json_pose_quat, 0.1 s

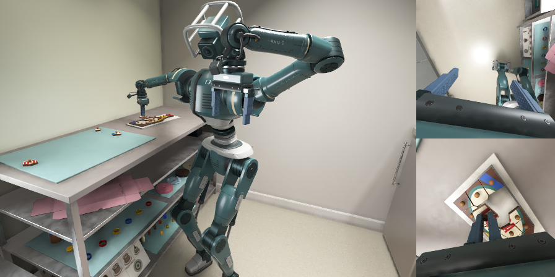R 63 -716 939, 0 0 -100, -19 -98 0, 11. L 318 375 1180, 0 0 -100, 0 -100 0, 110. Base. Camera 801 833 1335, -62 -71 -32, -76 65 3
{"right": {"position": [0.063, -0.716, 0.939], "rotation": [0.001, -0.995, 0.096, 0.002], "gripper": 0.011}, "left": {"position": [0.318, 0.375, 1.180], "rotation": [0.000, 1.000, 0.001, 0.001], "gripper": 0.110}, "base": [0.000, 0.000, 0.000]}

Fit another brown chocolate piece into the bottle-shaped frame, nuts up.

{"right": {"position": [0.058, -0.723, 0.929], "rotation": [0.002, -0.997, 0.081, 0.002], "gripper": 0.009}}
